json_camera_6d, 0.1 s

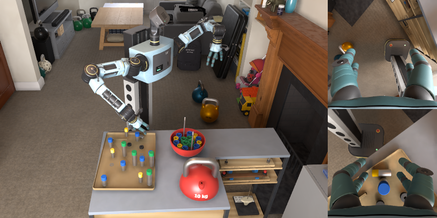R -144 121 1759, 29 45 85, 83 32 -45, 69, tips 19 -43 131, 19 43 131, -19 43 131, -19 -43 131. L 353 -333 1941, -2 83 56, -61 43 -66, 112, tips 19 66 131, 19 -66 131, -19 -66 131, -19 66 131. Base. Camera 1158, 2 -83 -56
{"right": {"position": [-0.144, 0.121, 1.759], "rotation": [0.475, -0.834, 0.281, 0.832, 0.321, -0.452], "gripper": 0.069, "thumb": [0.019, -0.043, 0.131], "index": [0.019, 0.043, 0.131], "middle": [-0.019, 0.043, 0.131], "ring": [-0.019, -0.043, 0.131]}, "left": {"position": [0.353, -0.333, 1.941], "rotation": [0.793, 0.353, -0.496, -0.608, 0.434, -0.665], "gripper": 0.112, "thumb": [0.019, 0.066, 0.131], "index": [0.019, -0.066, 0.131], "middle": [-0.019, -0.066, 0.131], "ring": [-0.019, 0.066, 0.131]}, "base": [0.000, 0.000, 0.000]}

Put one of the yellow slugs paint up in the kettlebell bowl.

{"right": {"position": [-0.145, 0.135, 1.768], "rotation": [0.469, -0.836, 0.284, 0.837, 0.318, -0.446], "gripper": 0.070, "thumb": [0.019, -0.043, 0.131], "index": [0.019, 0.043, 0.131], "middle": [-0.019, 0.043, 0.131], "ring": [-0.019, -0.043, 0.131]}, "left": {"position": [0.353, -0.333, 1.941], "rotation": [0.793, 0.352, -0.496, -0.608, 0.434, -0.665], "gripper": 0.112, "thumb": [0.019, 0.066, 0.131], "index": [0.019, -0.066, 0.131], "middle": [-0.019, -0.066, 0.131], "ring": [-0.019, 0.066, 0.131]}, "base": [0.000, 0.000, 0.001]}
